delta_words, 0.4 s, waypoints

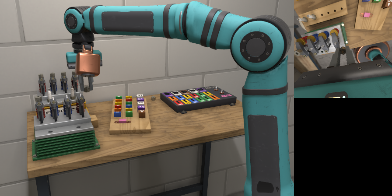R -209 320 966, 0 100 0, 94 0 34, 18. Base. Camera 531, 0 35 94, 100 0 0

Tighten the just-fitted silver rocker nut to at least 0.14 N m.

R left 107 up 11 near 22 ccw 29 close 18 B500500500
